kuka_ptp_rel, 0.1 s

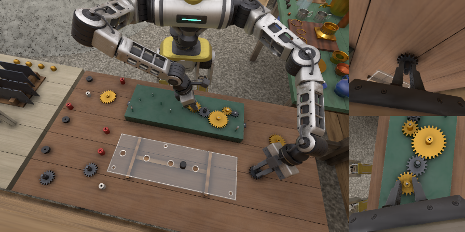R joints 110 20 -119 112 -70 40 -21, 355 34 905, -6 42 -91, 99 16 0, 26. L joints 89 35 -108 44 -53 66 -70, 616 274 866, 15 -40 -90, 94 34 0, 15. Torso joints 378. Base. Camera 809 -50 1559, -51 0 -86, -4 100 2

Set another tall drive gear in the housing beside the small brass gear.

R: PTP_REL {A1 0.46, A2 0.53, A3 0.53, A4 0.20, A5 0.63, A6 0.71, A7 -0.36}
L: PTP_REL {A1 0.72, A2 0.36, A3 -0.08, A4 0.94, A5 -0.23, A6 0.17, A7 0.72}
L: GRIP(0.2)
